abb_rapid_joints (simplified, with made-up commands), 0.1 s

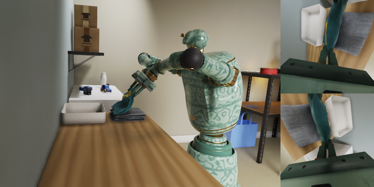R joints 123 30 -101 125 -153 93 -17, 562 -63 146, 67 12 -73, 74 -4 67, 7. L joints 124 32 -102 123 83 -88 29, 570 69 146, 65 -13 -75, -75 5 -66, 8. Torso joints 160. Base. Camera 814 1171 337, -24 -96 -16, -97 24 5
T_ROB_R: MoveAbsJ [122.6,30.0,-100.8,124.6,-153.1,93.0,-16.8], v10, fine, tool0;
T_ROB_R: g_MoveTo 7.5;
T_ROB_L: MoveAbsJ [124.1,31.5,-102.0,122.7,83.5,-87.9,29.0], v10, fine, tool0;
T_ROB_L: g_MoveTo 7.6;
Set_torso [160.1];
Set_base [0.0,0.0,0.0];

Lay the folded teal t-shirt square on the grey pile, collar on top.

T_ROB_R: MoveAbsJ [122.5,30.0,-101.0,125.1,-153.6,93.3,-16.4], v20, fine, tool0;
T_ROB_R: g_MoveTo 5.3;
T_ROB_L: MoveAbsJ [124.0,31.5,-102.2,123.2,83.1,-88.1,29.7], v20, fine, tool0;
T_ROB_L: g_MoveTo 4.2;
